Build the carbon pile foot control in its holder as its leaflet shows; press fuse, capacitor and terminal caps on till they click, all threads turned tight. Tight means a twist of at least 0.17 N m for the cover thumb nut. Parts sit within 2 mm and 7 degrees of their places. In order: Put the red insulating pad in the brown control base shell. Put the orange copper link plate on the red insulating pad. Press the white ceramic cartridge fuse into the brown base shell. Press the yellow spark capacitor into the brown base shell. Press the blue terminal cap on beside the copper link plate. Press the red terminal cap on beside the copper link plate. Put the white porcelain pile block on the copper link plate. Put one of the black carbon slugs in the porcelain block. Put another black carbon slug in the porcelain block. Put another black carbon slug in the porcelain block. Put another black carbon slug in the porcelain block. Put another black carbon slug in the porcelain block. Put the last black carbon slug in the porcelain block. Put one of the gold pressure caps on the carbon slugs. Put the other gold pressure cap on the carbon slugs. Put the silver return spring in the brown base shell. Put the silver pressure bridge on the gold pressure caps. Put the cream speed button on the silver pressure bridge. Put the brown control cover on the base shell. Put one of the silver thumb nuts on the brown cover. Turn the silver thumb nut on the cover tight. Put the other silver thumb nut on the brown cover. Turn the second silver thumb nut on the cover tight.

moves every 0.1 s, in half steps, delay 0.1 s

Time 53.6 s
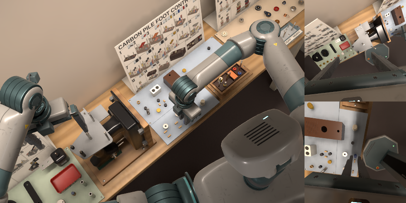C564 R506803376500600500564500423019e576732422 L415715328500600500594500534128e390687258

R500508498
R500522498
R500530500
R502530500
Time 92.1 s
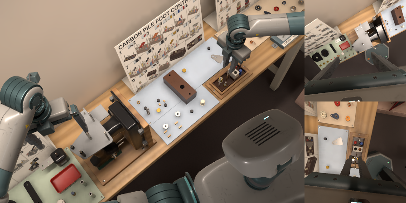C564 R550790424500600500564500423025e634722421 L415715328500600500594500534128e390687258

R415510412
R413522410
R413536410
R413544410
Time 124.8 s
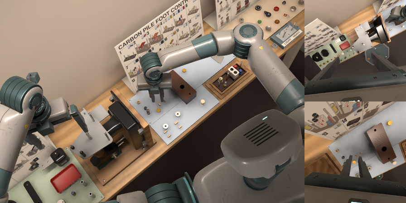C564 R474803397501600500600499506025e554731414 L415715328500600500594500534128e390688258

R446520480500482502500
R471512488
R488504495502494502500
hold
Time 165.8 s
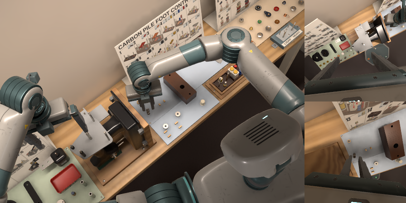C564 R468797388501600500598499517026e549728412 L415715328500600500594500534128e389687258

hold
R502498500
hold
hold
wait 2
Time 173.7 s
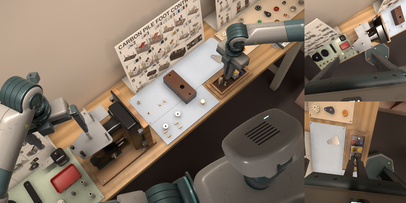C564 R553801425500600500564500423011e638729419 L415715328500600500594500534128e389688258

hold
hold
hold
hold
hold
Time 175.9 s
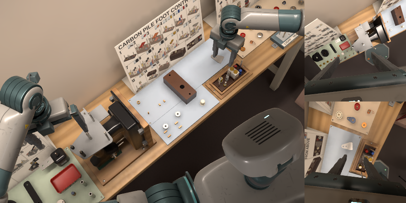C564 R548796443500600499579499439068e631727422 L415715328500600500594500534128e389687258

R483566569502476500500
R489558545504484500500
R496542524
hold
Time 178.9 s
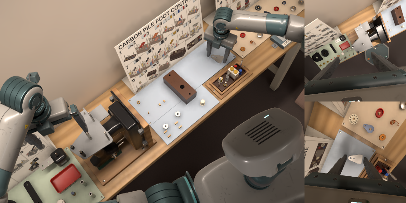C564 R545812455500600500587500451063e623735423 L415715328500600500594500534128e389687257

R502498498500500500490
R504492496500496500490
R505484492500490500490
R511462481500474500500
R517436463500452500500e530460498
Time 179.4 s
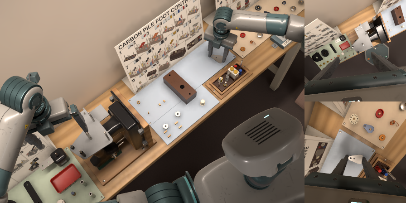C564 R545811454500600500589500454056e624734423 L415715328500600500594500534128e389687257

R526416444500428500500
R535408427500410500500
R540422417498400500500
R542446413498394500500
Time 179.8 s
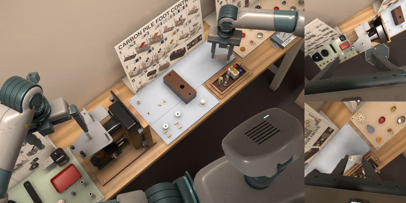C564 R548800447500600501599500485056e630728422 L415715328500600500594500534128e389687258

R542470415498396498500
R536486421498402498500
R529494438498418498500
R521498456498442500500
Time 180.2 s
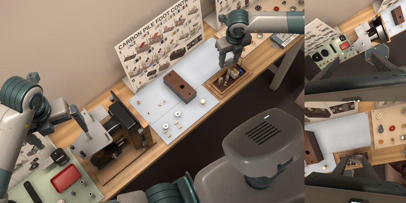C564 R555793433500600501588500547056e640724419 L415715328500600500594500534128e389687258

R514498473498466500500
hold
hold
R502500498500498500500
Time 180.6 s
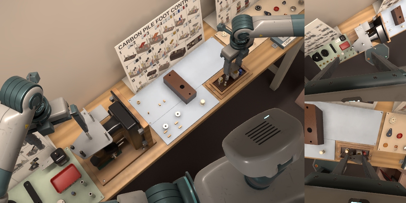C564 R557793428500600500577500563056e641725418 L415715328500600500594500534128e389687258

hold
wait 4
R502500498
R502504498
R502510500
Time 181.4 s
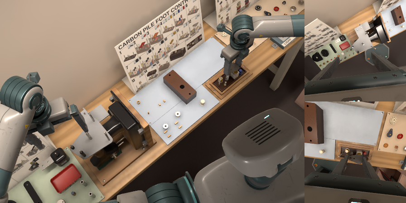C564 R557793428500600500577500564056e641725418 L415715328500600500594500534128e389687258

R502516500
R502516500
R502512498
R502506498
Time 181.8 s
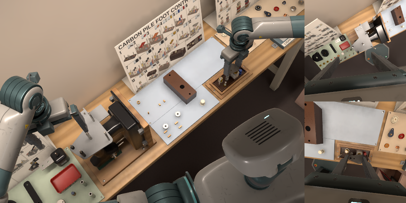C564 R557796428500600500577500564056e641726418 L415715328500600500594500534128e389687258

hold
hold
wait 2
R502500500e494492502
R502504500e496496500
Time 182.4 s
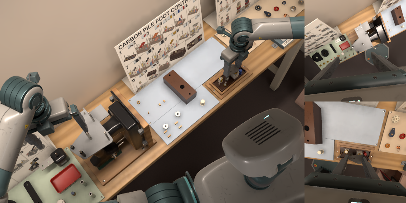C564 R557796428500600500577500564056e641726418 L415715328500600500594500534128e389687258

R502510500
R502516498
R502518498
R502512500
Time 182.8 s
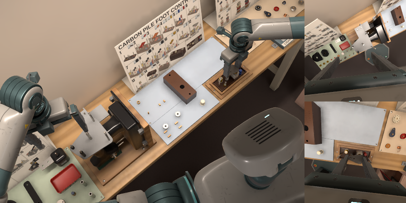C564 R557798428500600499577500564056e641727418 L415715328500600500594500534128e389687257

R502506500
R502502498
hold
hold
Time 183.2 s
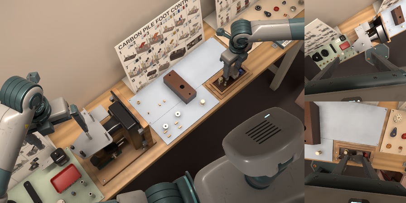C564 R557800428500600500577500564056e641727418 L415715328500600500594500534128e389687257

hold
R502500498500500500510
R502500498500500500506
hold
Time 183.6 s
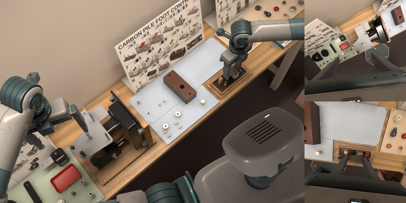C564 R557800428500600500577500564061e641727418 L415715328500600500594500534128e389687257

hold
R502494500
R502486500
R500468498500502500500
R495446492500506500500
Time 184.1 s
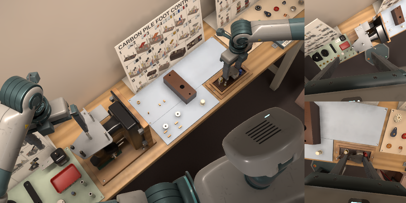C564 R557799428500600500577500564062e641727418 L415715328500600500594500534128e389687257

R485436483500514500500
R470440468500524500500
R457456455500532500500
R446474444500538500500
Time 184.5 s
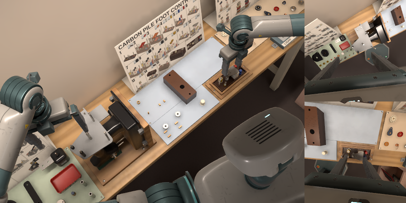C564 R554790425500600500582500557062e638722420 L415715328500600500594500534128e389687257

R441488440500544500500
R437494436500546500500
R437498434500546500500e427496519
R435502433500546500500
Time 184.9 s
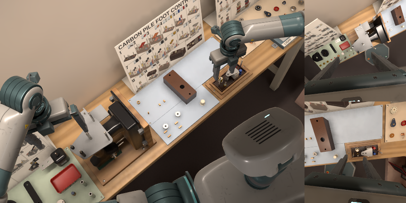C564 R544787416500600500593500536062e627722423 L415715328500600500594500534128e389687257

R437512432500546500500
R437526434500546500500
R441542438498544502500
R446552444498540502500
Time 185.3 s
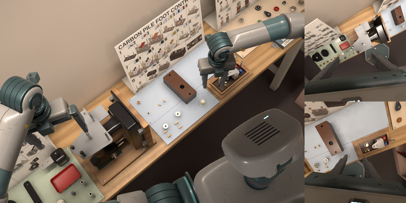C564 R534789407501600500599499514062e617722425 L415715328500600500594500534128e389687258

R459548455498532502500
R472536470500522502500
R487522483500514500500
hold
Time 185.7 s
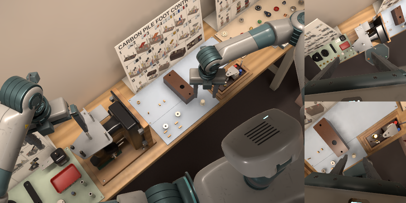C564 R526798399500600500600500493062e606729426 L415715328500600500594500534128e389687258

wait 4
R502498498
hold
hold
R502498500500500502470
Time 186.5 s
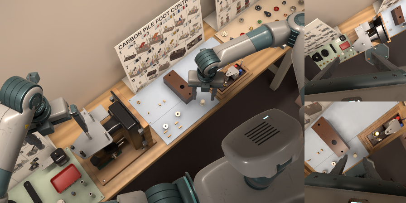C564 R526798398500600500600500491062e606729426 L415715328500600500594500534128e389687258

hold
hold
hold
R502502498
R502506498
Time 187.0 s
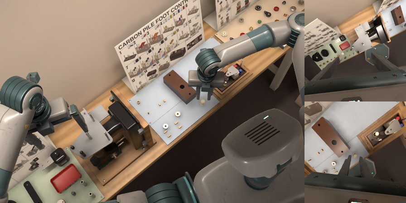C564 R526798398500600500600500491032e606729426 L415715328500600500594500534128e389687258

R502518498
R500532498
R500544498
R502550498
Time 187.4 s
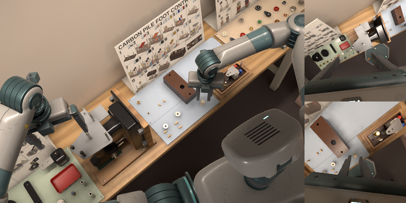C564 R526801398500600500600500491032e606731425 L415715328500600500594500534128e389687258

R502544500
R504534500
R502520500
R502510500
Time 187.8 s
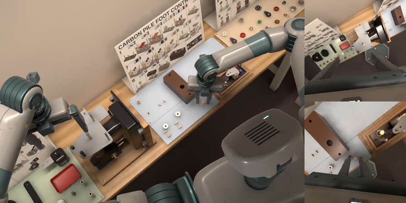C564 R526809398500600500600500491032e606736425 L415715328500600500594500534128e389687258

hold
hold
hold
hold
hold
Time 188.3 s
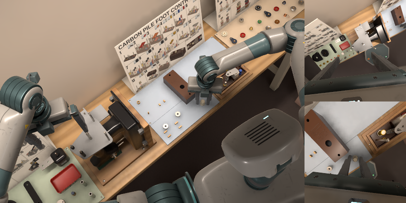C564 R525810398500600500600500491032e606737425 L415715328500600500594500534128e389687258

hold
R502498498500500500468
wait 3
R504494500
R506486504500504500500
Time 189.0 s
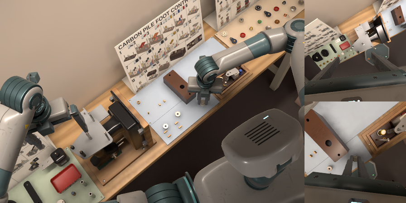C564 R525810398500600500600500491017e606737425 L415715328500600500594500534128e389687258

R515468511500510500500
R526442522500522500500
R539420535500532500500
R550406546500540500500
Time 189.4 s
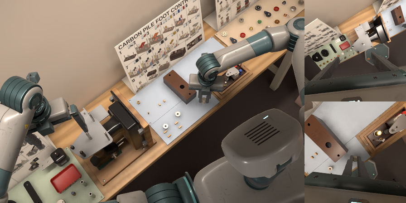C564 R528804400500600500599500484017e611732425 L415715328500600500594500534128e389687258

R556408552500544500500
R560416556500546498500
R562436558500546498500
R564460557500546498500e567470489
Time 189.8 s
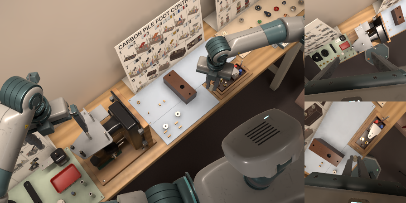C564 R536790409500600500592500461018e622724424 L415715328500600500594500534128e389687258

R562482558500546500500
R562498558500546500500
R558508556502546500500
R554518550502542500500
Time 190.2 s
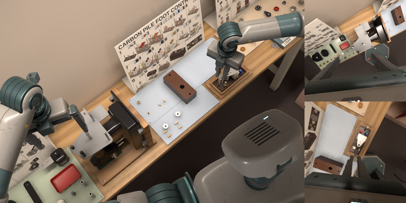C564 R546787419500600499579500438017e632722421 L415715328500600500594500534128e389688258

R543522539502534500500
R530518526500524500500
R519512515500514500500
hold
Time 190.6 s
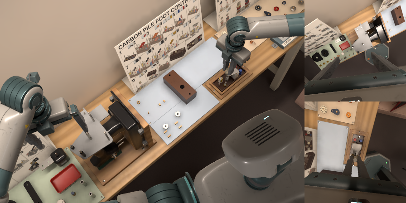C564 R552790424500600500567500426017e637724420 L415715328500600500594500534128e389688258

hold
hold
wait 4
R502502498
R502504498
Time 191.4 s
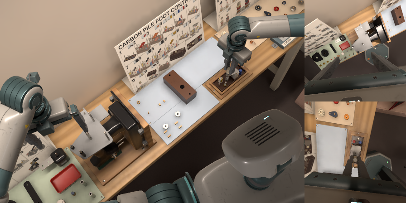C564 R553791425500600500565500424017e638725420 L415715328500600500594500534128e389688258

R502512500
R502518500
R502518500
R502512498
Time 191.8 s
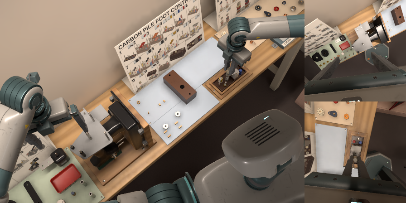C564 R553793425500600500565500424017e638726419 L415715328500600500594500534128e389688258

R502506498
hold
hold
hold
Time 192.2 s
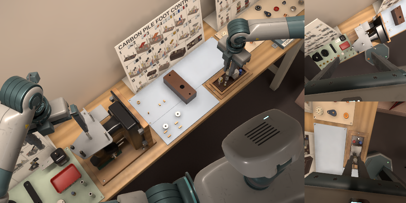C564 R553794425500600500565500424017e638726419 L415715328500600500594500534128e389688258

hold
R502504500
R502508500
R502512498
R502512498
R502510498
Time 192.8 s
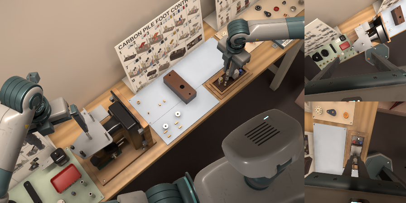C564 R553796425500600500565500424017e638727419 L415715328500600500594500534128e389688258

hold
hold
hold
hold
R502500500500502500540
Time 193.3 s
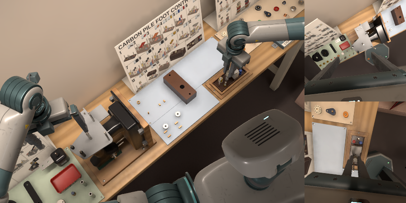C564 R553797425500600500565500424017e638728419 L415715328500600500594500534128e389688258

R502500500500502500540
R502500500500500500540
R502498498500500500516
hold
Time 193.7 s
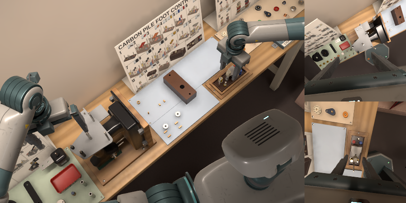C564 R553797425500600500564500423068e638728419 L415715328500600500594500534128e389688258

hold
R498494498500498500500
R494490498500492500500
R480478495500478500500
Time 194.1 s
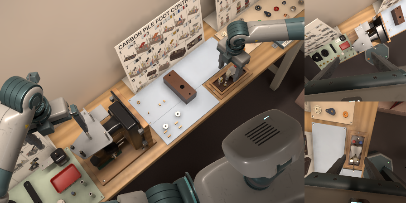C564 R553796425500600500565500424074e638728420 L415715328500600500594500534128e389688258

R459464491500458500500
R435456487500438500500
R412460482500422502500e412472525
R398470479500412502500e397478524
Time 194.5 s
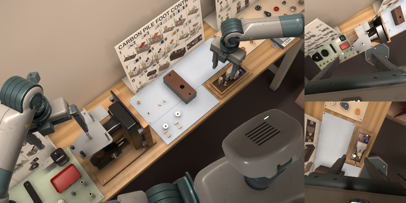C564 R544791424500600499584500446074e629725422 L415715328500600500594500534128e389688258

R392482478502406500500
R388494476500404500500
R388506476500402500500
R388516476500402502500
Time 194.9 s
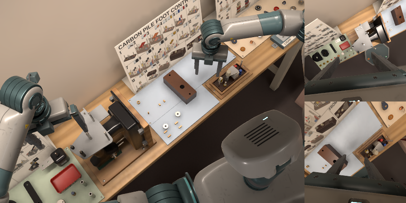C564 R526789420501600499600499497074e610723426 L415715328500600500594500534128e390688258

R388526476500402502500
R394532478500408502500
R406534481500414502500
R427530485502430502500
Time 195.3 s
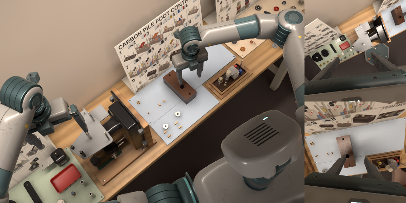C564 R508794417501600499588500548074e592726425 L415715328500600500594500534128e390688258

R453520489502452502500
R475510494502472502500
hold
R498500498
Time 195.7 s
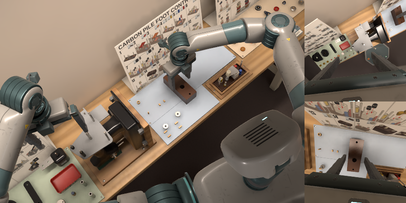C564 R502797416500600500576500565074e586728425 L415715328500600500594500534128e390688258

hold
hold
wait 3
R502502500
R502508500
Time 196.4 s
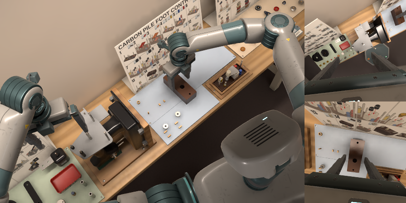C564 R502797416500600500575500566074e586728425 L415715328500600500594500534128e390688258

R502520500
R502532498
R502540498
R502542498
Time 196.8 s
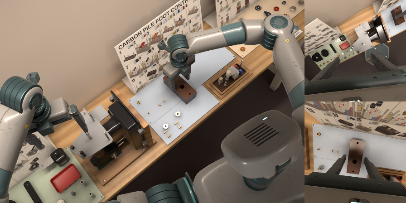C564 R502802416500600500575500566074e586731424 L415715328500600500594500534128e390688258

R502534500
R502524500
hold
hold
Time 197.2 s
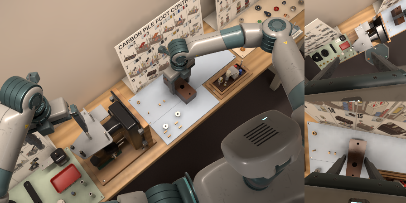C564 R501806416500600500575500566074e586733424 L415715328500600500594500534128e390688258

hold
hold
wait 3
R502498498500500500460
R502498498500500500460
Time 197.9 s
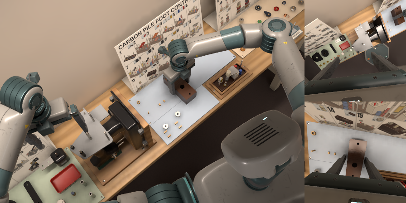C564 R501807416500600500575500566074e586734424 L415715328500600500594500534128e390688258

R502498498500500500460
R502498498500500500490
R504494500500502500490
R510486501500508500490
R524468504500522500500
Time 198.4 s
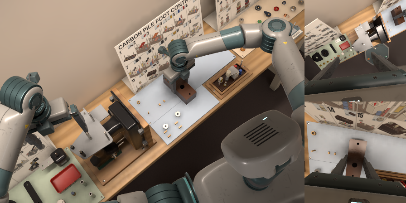C564 R502806416500600500576500565058e586733424 L415715328500600500594500534128e390688258

R547444509500540500500
R573424515500562500500
R598410521498578500500
R612410524498590500500
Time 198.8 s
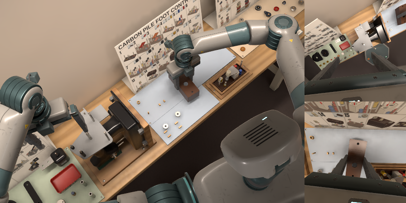C564 R507800417500600500587500550058e592730425 L415715328500600500594500534128e390688258

R620414523498594500500
R624430525500596500500
R624454525500596498500
R624474525500598498500
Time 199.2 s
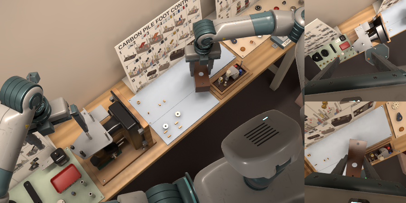C564 R528785422499600500600501495058e616722425 L415715328500600500594500534128e390688258

R624488525498598498500e615494477
R618496523498594500500e608496474
R604502520500586500500e598498471
R581508516500568500500e574502476 Le502496500
